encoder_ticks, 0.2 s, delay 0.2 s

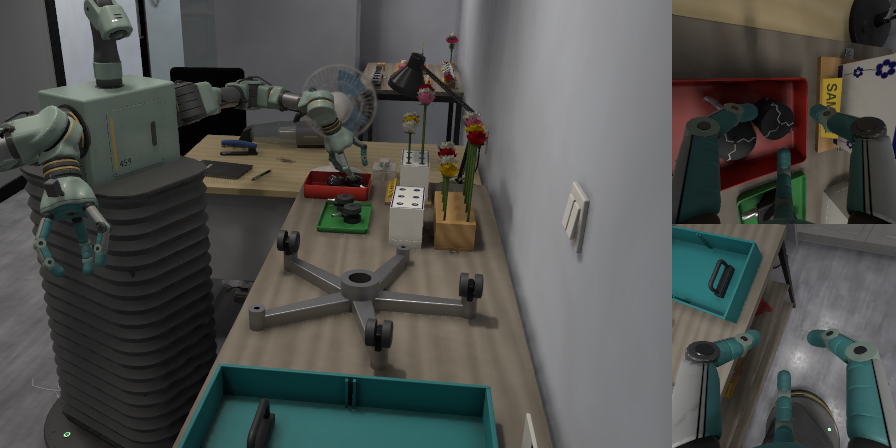R joints 111 77 -93 126 -147 112 -5, 463 -439 230, 51 -26 -82, -85 -32 -42, 60, tips 0 -38 147, 33 19 147, -33 19 146. L joints 112 108 -113 114 -151 96 38, 302 661 76, 24 39 -89, 47 75 46, 67, tips 0 42 147, 37 -21 147, -35 -21 147. Torso joints 303. Base. Camera 1391 -1060 742, -51 77 -39, 83 56 1
3306,2926,990,3481,377,3326,1987,60,0,-38,147,33,19,147,-33,19,146,3324,3280,766,3348,327,3139,2481,67,0,42,147,37,-21,147,-35,-21,147,303,0,0,2048

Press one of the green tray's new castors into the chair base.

3305,2925,990,3480,377,3326,1987,60,0,-38,146,34,19,147,-33,19,147,3286,3196,940,3287,383,3385,2416,68,0,42,147,36,-21,147,-36,-21,147,303,0,0,2048
